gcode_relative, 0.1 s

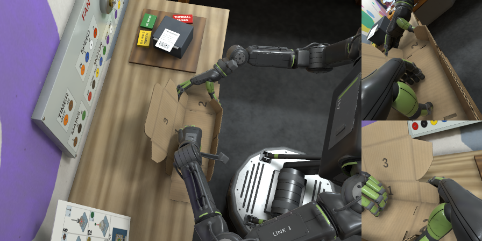R 493 -64 822, -5 79 -61, 99 12 7, 96, tips 15 -36 107, 21 121 115, 4 120 117, -12 120 113, -28 117 92. L 453 87 817, 0 -1 -100, -21 98 -1, 52, tips 13 -14 124, 21 -80 125, 4 -82 125, -12 -83 122, -28 -84 109. Base. Camera 378 484 1973, 12 -38 -92, -95 -31 1

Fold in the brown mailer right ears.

T1 G91 G1 X-2.5 Y-1.8 Z1.0 A0.0 B0.0 C-0.4 S96.0
T1 M100 (thumb) 0.0 1.2 1.5
T1 M100 (index) 0.0 -2.4 1.8
T1 M100 (middle) 0.1 -2.1 1.4
T2 G91 G1 X0.0 Y0.0 Z0.0 A0.0 B0.0 C0.0 S53.8
